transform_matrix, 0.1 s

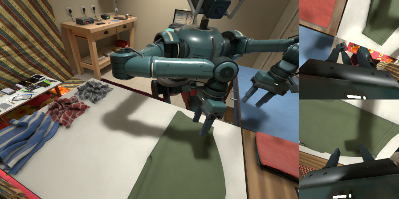R 442 -238 903, 11 -12 -99, -95 28 -14, 59. L 417 31 935, -10 -16 -98, -54 -82 19, 50. Base. Camera 687 -544 1275, -72 31 -62, 34 94 7
right matrix: -0.289 -0.951 0.108 0.442 -0.954 0.276 -0.120 -0.238 0.084 -0.138 -0.987 0.903; gripper: 0.059
left matrix: 0.839 -0.536 -0.099 0.417 -0.545 -0.824 -0.157 0.031 0.002 0.186 -0.983 0.935; gripper: 0.050
base: 0.000 0.000 0.000

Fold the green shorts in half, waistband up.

right matrix: -0.418 -0.905 0.079 0.416 -0.906 0.409 -0.108 -0.212 0.065 -0.117 -0.991 0.892
left matrix: 0.839 -0.536 -0.100 0.417 -0.545 -0.824 -0.156 0.031 0.001 0.185 -0.983 0.935
